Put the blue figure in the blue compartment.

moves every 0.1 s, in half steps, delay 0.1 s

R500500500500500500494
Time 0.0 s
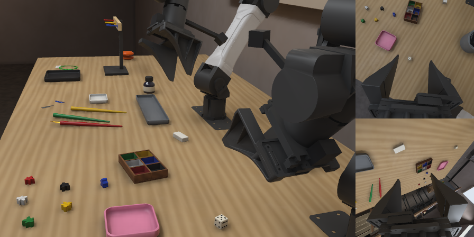C519 R504557477489583446557461428075 L529555386455576548583515554075

R495500491
R485500475503500503487
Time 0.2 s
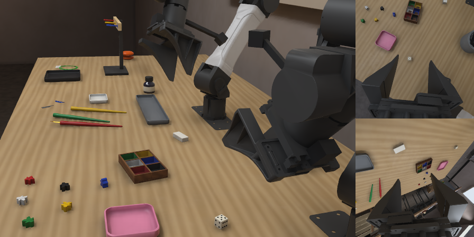C519 R504557477489583446557461428069 L529555386455576548583515554075

R472502448508502506500
R458502414511502510494
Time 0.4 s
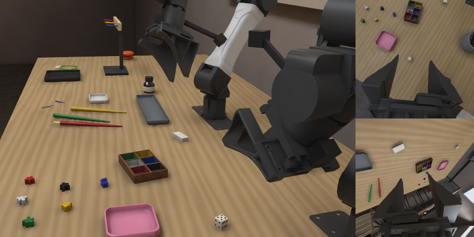C519 R502558473489585449557463427062 L529555386455576548583515554075

R446506392511504511500
R440512384511504511493
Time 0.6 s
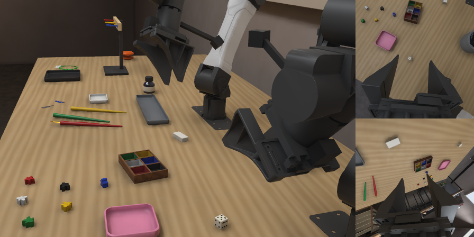C519 R498558464486587452558468425056 L529555386455576548583515554075

R438518384513504511500
R440522385515502510494
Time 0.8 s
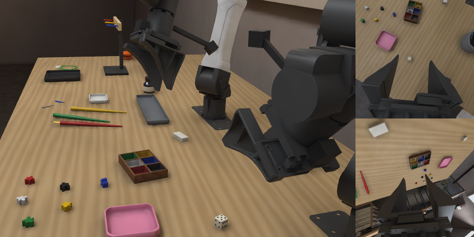C519 R492560454483588456558473423049 L529555386455576548583515554075

R440526385515502510500
R443532387515502510493
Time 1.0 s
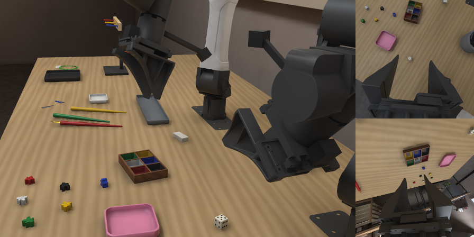C519 R487562444480590461558479421043 L529555386455576548583515554075

R444540391515502510500
R446548397517502510500
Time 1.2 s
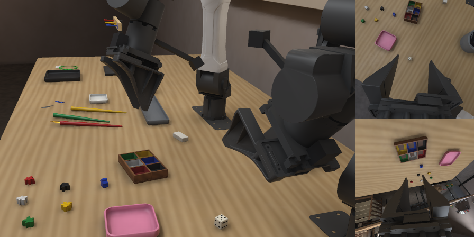C519 R482566435477591466558485420036 L529555386455576548583515554075

R449558410517502508500
R455568423517502508500
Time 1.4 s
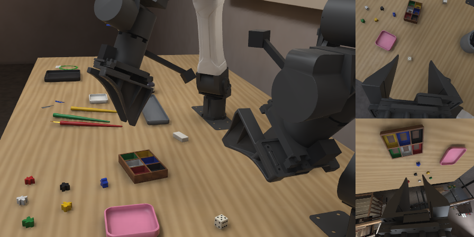C519 R477570426474592471558491419036 L529555386455576548583515554075

R464572441516502506500
R473566453512502505500
